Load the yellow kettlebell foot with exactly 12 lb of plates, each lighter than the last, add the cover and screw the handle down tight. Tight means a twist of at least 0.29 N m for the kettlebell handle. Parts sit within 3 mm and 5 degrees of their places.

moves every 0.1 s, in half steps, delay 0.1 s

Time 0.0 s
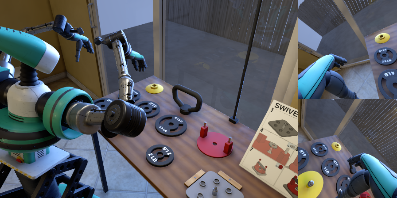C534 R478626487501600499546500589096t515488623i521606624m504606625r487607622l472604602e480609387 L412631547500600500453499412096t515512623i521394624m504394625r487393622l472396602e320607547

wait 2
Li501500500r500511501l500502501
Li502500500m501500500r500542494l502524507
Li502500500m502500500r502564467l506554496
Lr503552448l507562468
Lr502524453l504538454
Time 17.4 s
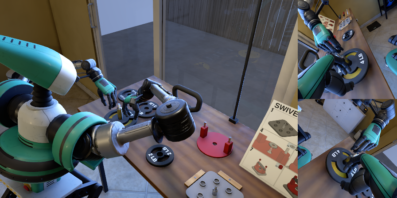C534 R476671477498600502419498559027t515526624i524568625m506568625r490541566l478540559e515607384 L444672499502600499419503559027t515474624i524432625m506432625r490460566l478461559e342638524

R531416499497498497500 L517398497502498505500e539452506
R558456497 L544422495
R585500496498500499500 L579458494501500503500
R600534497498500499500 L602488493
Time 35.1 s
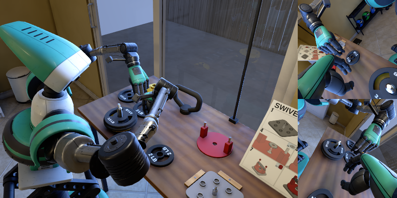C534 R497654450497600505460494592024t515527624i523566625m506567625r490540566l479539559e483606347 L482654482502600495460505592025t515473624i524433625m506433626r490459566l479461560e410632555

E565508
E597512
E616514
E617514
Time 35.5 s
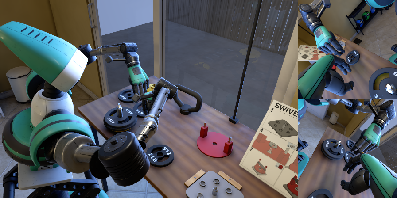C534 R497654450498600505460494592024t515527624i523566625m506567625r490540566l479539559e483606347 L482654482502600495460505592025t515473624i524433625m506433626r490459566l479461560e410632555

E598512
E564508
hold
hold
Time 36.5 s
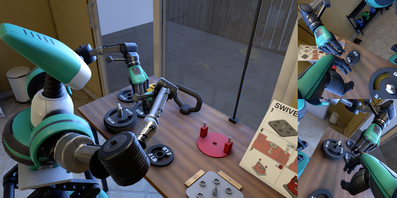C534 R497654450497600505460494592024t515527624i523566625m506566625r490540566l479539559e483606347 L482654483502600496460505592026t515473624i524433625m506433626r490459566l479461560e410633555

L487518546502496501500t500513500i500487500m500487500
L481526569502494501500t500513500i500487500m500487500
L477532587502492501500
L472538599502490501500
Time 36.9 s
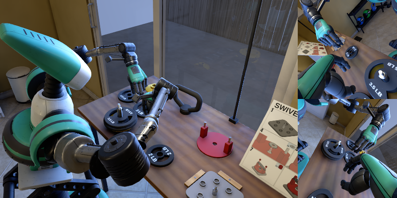C534 R497654450497600505460494592024t515527624i523566625m506567625r490540566l479539559e483606347 L479659496502600496456504590053t515487624i524419626m506419626r490459566l479461560e399636559

L470540602502490501500e422508509
L470540605502490501500e426504504
L472540606503490502500
L470540605503490502500
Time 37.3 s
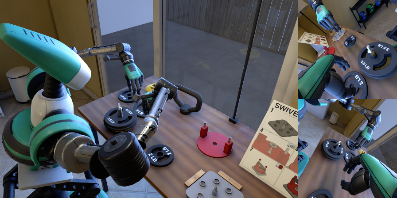C534 R497654450498600505460494592024t515527624i523566625m506567625r490540566l479539559e483605347 L474668519502600498450503586056t515488624i524418625m506418626r490459566l479461560e384638560

L471540603503490502500
L471540603503490502500
L471542603503490502500
L473546597502490501500
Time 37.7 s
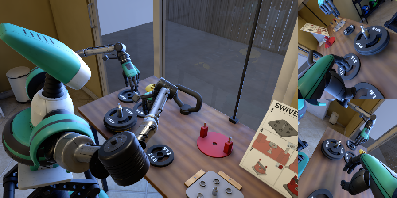C534 R497654450497600505460494592024t515527624i523566625m506567625r490540566l479539559e483605347 L468677541501600499444501583056t515488624i524418625m506418626r490459566l479461560e374639560

L480556575502492501500
L487564549502492501500
L495554523502494501500
L497536508502496501500
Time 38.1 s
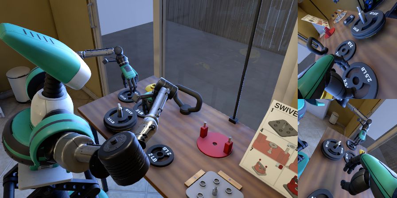C534 R497654450498600505460494592024t515527624i523566625m506567625r490540566l479539559e483605347 L466689552500600499439500579056t515488624i524418625m506418626r490459566l479461560e371640559

L499516502
hold
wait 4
L501498498
hold
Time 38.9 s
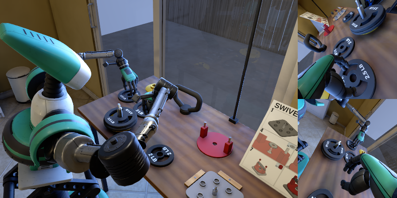C534 R497654450498600505460494592024t515527624i523566625m506567625r490540566l479539559e483605347 L466691553500600500438500579056t515488624i524418625m506418626r490459566l479461560e371641559

hold
L500500500
hold
L500502500
L499504502
L499508502
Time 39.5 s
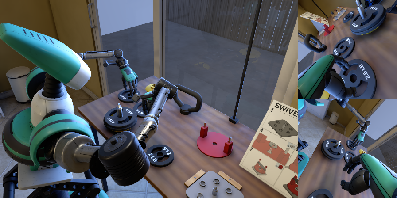C534 R497654450498600505460494592024t515527624i523566625m506566625r490540566l479539559e483605347 L466691552500600500438500579056t515488624i524418625m506418626r490459566l479461560e372641559

L499510502
L498512499
L498510499
L500510500
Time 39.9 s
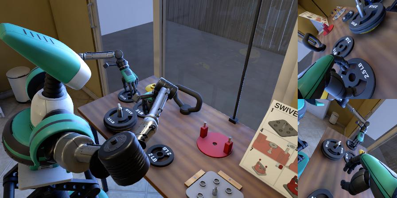C534 R497654450498600505460494592024t515527624i523566625m506567625r490540566l479539559e483605347 L466694553500600500438500579056t515488624i524418625m506418626r490459566l479461560e371641559

L500510500
L500512500
L500512500
L500510500
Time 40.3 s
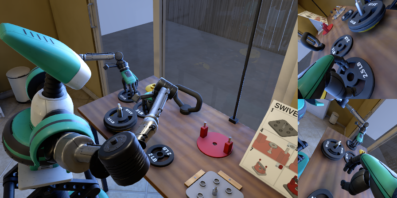C534 R497654450498600505460494592024t515527624i523566625m506567625r490540566l479539559e483605347 L466696553500600500438500579056t515488624i524418625m506418626r490459566l479461560e372642559

L500508500
hold
hold
L501504498500500500500
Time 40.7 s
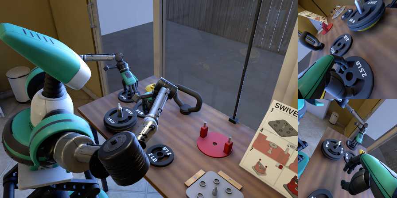C534 R497654450498600505460494592024t515527624i523566625m506567625r490540566l479539559e483605347 L466697553500600500438500579055t515488624i524418625m506419625r490459566l479461560e372642559

hold
hold
Lt500494500i500505500m500505500
hold
Lt500494500i500505500
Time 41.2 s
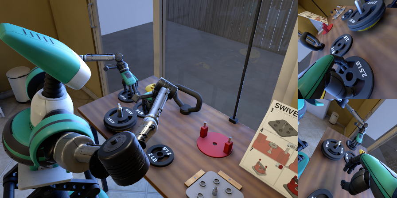C534 R497654449498600505460494592024t515527624i523566625m506567625r490540566l479539559e483605347 L466697553501600500438501579049t515485624i524421626m506422625r490459566l479461560e372642559

Lt500501500i500501500m500505500
Lt501493499i500504499m500503499
Lt502477495i499511498m500510497r500500497l500500498
L497502501t503463490i498518497m499516495
Lt504461487i498520496m499518494r500500497l500500497
L498496499t505461487i498521495m499519494r500500497
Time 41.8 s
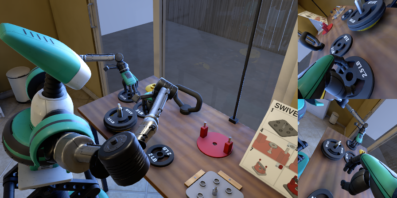C534 R497654450498600505460494592024t515527624i523566625m506567625r490540566l479539559e483605347 L466697553501600500438501579044t514482624i524422625m506424625r490459564l479460558e372642559

L500490500502502501500i498522495l501499498
L499476497500506500500m500520494r500500497l501499498
L498456492500512500500r500500497l501499498
L499434476500516500500
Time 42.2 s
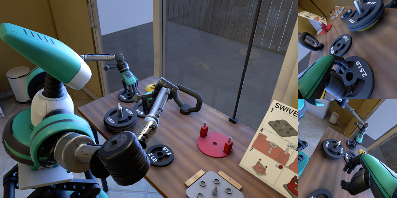C534 R497654450497600505460494592024t515527624i523566625m506567625r490540566l479539559e483606347 L465696553500600500441500581043t515482624i524423625m506425625r490459561l479460555e372642559

L499420454502520501500i498521495m500518494r500499497l500500498e508482503
L497420434500524500500
L497422417500526500500r500499498l500500498
L493428407500528500500
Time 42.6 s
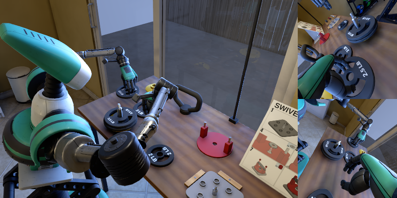C534 R497654450497600505460494592024t515527624i523566625m506566625r490540566l479539559e483606347 L465681542500600500454500589043t515482624i524423625m506425625r490459558l479459553e374639560

L493428405500528500500
L493428405499530502500t503461486r499499499l500499499
L494430403499530502500
L496438400499530502500
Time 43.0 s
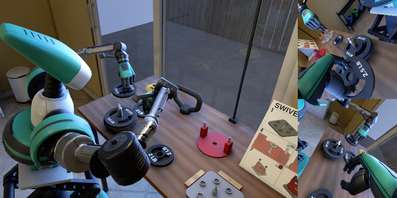C534 R497654450498600505460494592024t515527624i523566625m506567625r490540566l479539559e483606347 L463668523500600501474499597043t515482624i525423625m506425625r490458557l478459552e381638560

L495452394498530499500e554490502
L494468396498528499500e553488499
L494484403499526502500e554492497
L495494416499524502500
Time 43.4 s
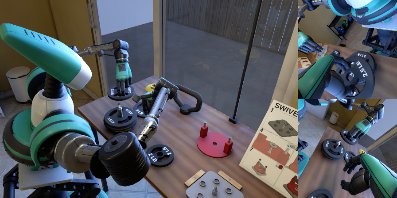C534 R497654450497600505460494592024t515527624i523566625m506566625r490540566l479539559e483605347 L461660502500600501495499600043t515482624i525423625m506425625r490458556l478458551e393636560

L494500432499520502500
L495498452498514499500
L497496467498508499500
L499494483
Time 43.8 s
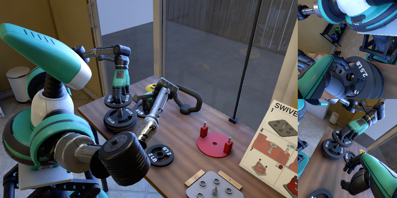C534 R497654450497600505460494592024t515527624i523566625m506567625r490540566l479539559e483606347 L460661489500600501508499600043t515482624i525423625m506425625r490458556l478458551e400636558

hold
hold
hold
L498492499
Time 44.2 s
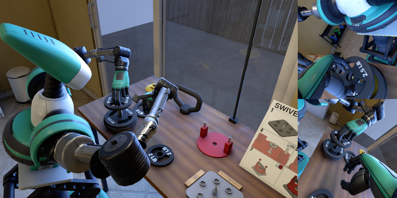C534 R497654450497600505460494592024t515527624i523566625m506567625r490540566l479539559e483606347 L460661487500600500509500600043t515482624i525423625m506425625r490458556l478458551e401636558

hold
L497492498
hold
hold
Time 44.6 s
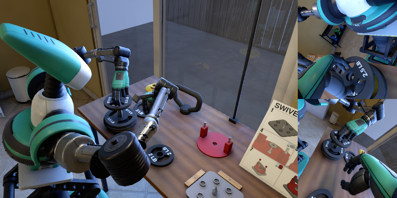C534 R497654450497600505460494592024t515527624i523566625m506567625r490540566l479539559e483606347 L460661487500600500508500600043t515482624i525423625m506425625r490458556l478458551e401636558

hold
L498496499
L501502498
L501510498
L500518500
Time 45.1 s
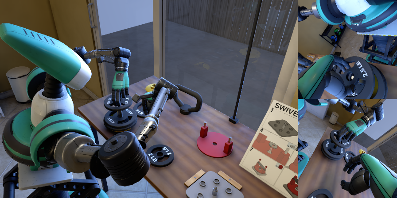C534 R497654450497600505460494592024t515527624i523566625m506567625r490540566l479539559e483606347 L460663487500600500508500600043t515482624i525423625m506425625r490458556l478458551e401637558

L498524499
L498526499
L498528499
L498532499e492506502
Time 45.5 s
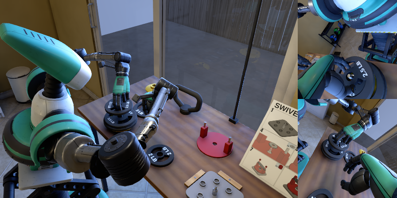C534 R497654450497600505460494592024t515527624i523566625m506566625r490540566l479539559e483606347 L460670487500600500508500600043t515482624i525423625m506425625r490458556l478458551e399640559

L498536499e493506500
L498536499e492510502
L498530499e498510499
L498524499e497510501
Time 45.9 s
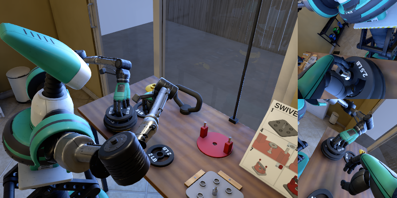C534 R497654450497600505460494592024t515527624i523566625m506567625r490540566l479539559e484606347 L460679487500600500508500600043t515482624i525423625m506425625r490458556l478458551e398642559

L498514499e498506499
L498506499e500502500
Le500498500
hold
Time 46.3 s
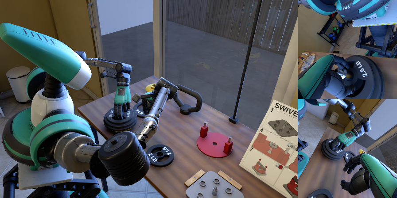C534 R497654450497600505460494592024t515527624i523566625m506567625r490540566l479539559e484606347 L460682487500600500508500600043t515482624i525423625m506425625r490458556l478458551e398643559

L498496499
hold
L498492499
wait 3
L498494499t503466490i497518497m500516495
L500502500500502500500t501485497i499508499m500507498
Lt500501500i501500500m500499500
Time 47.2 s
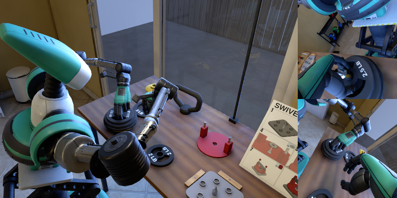C534 R497654450497600505460494592024t515527624i523566625m506566625r490540566l479539559e483605347 L460682487500600500509500600043t515482624i524423625m507425625r490458556l478458551e398643559

L498500499502500501500i500499500
Lt500501500i500498500m500498500
Lt500501500i500498500m500497500
L500500500t500504500i500496500m500495500
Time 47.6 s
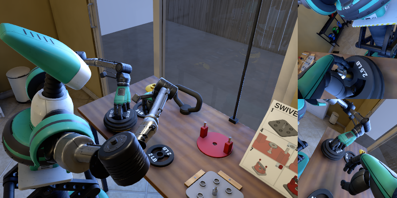C534 R497654450497600505460494592024t515527624i523566625m506567625r490540566l479539559e483606347 L460682487500600500509500600048t515485624i525421626m506424625r490458556l478458551e398643559

Lt500508500i500493500m500490500r500501504l500502504
Lt500505500i499495500m500490500l500501503
Lt500501500i499499500m500490500r501503504l501502506
R503498492500502500500 L499492497500498500500i499503500m500491500r500501505l501501504
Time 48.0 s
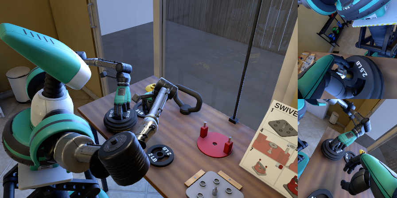C534 R497654450497600505460494592024t515527624i523566625m506567625r490540566l479539559e484606347 L460682487500600500509500600059t515491624i524415626m506419625r490459560l478460554e398643559

R508496481500504500500 L499478497500496500500l501501504
R518494461500508500500 L499454497500494500500t500499500m500493501r500499503
R527492444498512499500 L499428497501490498500m500498501r500500502
R538490427498516499500 L502406497501486498500m500505500r500500502l500500501
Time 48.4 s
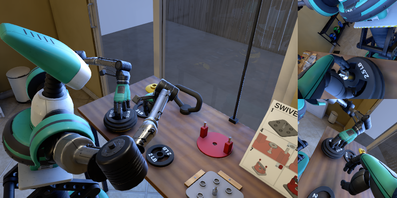C534 R500653444498600505465494593024t515527624i523566625m506567625r490540566l479539559e480609341 L460676487500600500505500600061t515489624i524418626m507410625r490460564l479461559e398640559

R545490412497518501500 L504396493500482500500m500507500e510460499
R549490406497518501500 L527418470500480500500e539462492
R550488404497520498500 L555452440500480500500m500503500e571472482
R550488404497520498500 L574488422500480500500e590482472
